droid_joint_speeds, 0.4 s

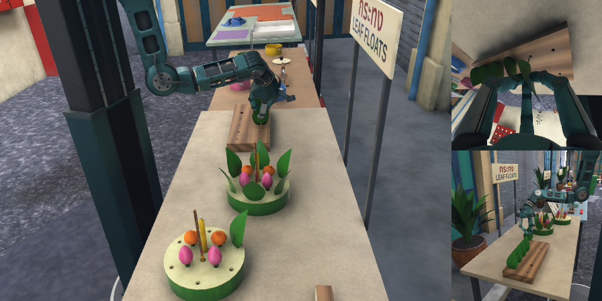R joints -38 -1 97 34 -60 167, 283 305 122, -31 30 -90, -61 -79 -5, 5, tips 0 -10 151, 12 7 153, -7 4 152. Torso joints 839. Base. Camera 690 -760 629, -40 77 -50, 90 42 -8

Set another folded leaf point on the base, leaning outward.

[0.16, -0.04, 0.49, -0.25, -0.64, -1.01, 1.00, 0.000, 0.000, 0.000, 0.000, 0.000, 0.000, 0.002, 0.001, 0.000, 0.000, 0.000, 0.000, 0.000]
